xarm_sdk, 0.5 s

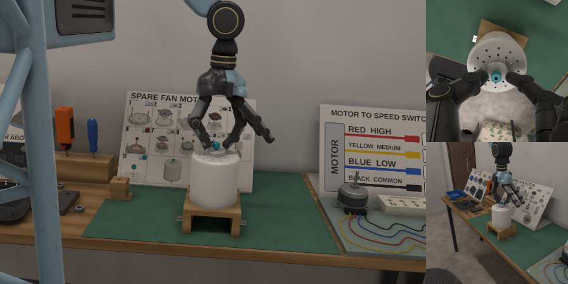R 565 -233 1006, -1 1 -100, 36 -93 -1, 27, tips 0 -26 176, 30 124 157, 0 24 178, -30 124 157. Base. Camera -286 -278 1285, 95 6 -32, 9 -99 6
arm.set_servo_cartesian([564.6, -233.0, 1006.2, -179.5, 0.3, 20.9])
arm.set_gripper_position(153)
arm.move_thumb(0.0, -26.3, 175.6)
arm.move_index(30.3, 124.2, 157.2)
arm.move_middle(0.0, 24.3, 177.8)
arm.move_ring(-30.3, 124.4, 157.0)
base.move(0.0, 0.0, 0.0)

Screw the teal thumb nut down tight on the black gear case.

arm.set_servo_cartesian([564.0, -233.1, 1009.2, -180.0, 0.3, 21.3])
arm.set_gripper_position(155)
arm.move_thumb(0.0, -26.4, 175.5)
arm.move_index(30.3, 124.5, 156.9)
arm.move_middle(0.0, 24.4, 177.7)
arm.move_ring(-30.3, 124.6, 156.8)
